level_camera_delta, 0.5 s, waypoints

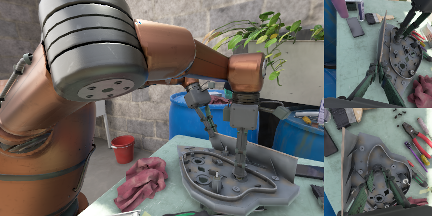R 212 280 414, 0 100 0, -48 0 -88, 31. L 190 259 603, 29 82 -49, -85 -1 -53, 6. Camera 381, -1 24 97, 100 5 0

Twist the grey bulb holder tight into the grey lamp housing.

R500514500500499501470 L500500500500500499494
